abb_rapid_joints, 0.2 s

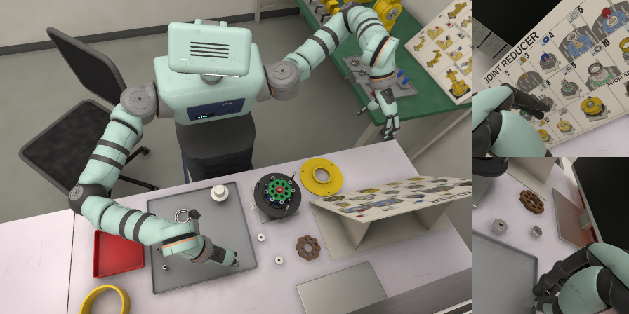R joints 90 54 -53 95 106 -75 19, 616 -67 74, 1 0 -100, 49 87 1, 0, tips 12 34 104, 21 43 105, 6 50 106. L joints 105 143 -56 133 130 -90 70, 380 425 242, 0 0 -100, -93 -36 0, 81, tips 13 10 103, 18 -89 104, 3 -90 105. Torso joints 83. Base. Camera 732 -69 832, -49 12 -86, 23 97 1
T_ROB_R: MoveAbsJ [90.2,54.1,-53.0,95.2,105.9,-75.2,18.5], vmax, fine, tool0;
T_ROB_R: g_MoveTo 0.2;
T_ROB_R: Set_thumb [12.4,33.7,104.1];
T_ROB_R: Set_index [20.5,43.2,105.3];
T_ROB_R: Set_middle [5.6,49.8,105.8];
T_ROB_L: MoveAbsJ [104.7,143.0,-56.2,133.2,130.1,-89.7,70.5], vmax, fine, tool0;
T_ROB_L: g_MoveTo 80.6;
T_ROB_L: Set_thumb [12.7,10.3,103.3];
T_ROB_L: Set_index [17.8,-89.0,104.3];
T_ROB_L: Set_middle [3.4,-89.5,105.3];
Set_torso [82.7];
Set_base [0.0,0.0,0.0];

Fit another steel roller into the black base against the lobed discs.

T_ROB_R: MoveAbsJ [94.8,51.5,-54.7,99.4,103.3,-76.3,28.0], vmax, fine, tool0;
T_ROB_R: g_MoveTo 0.0;
T_ROB_R: Set_thumb [14.1,45.8,99.3];
T_ROB_R: Set_index [18.5,37.1,102.9];
T_ROB_R: Set_middle [5.1,41.1,102.0];
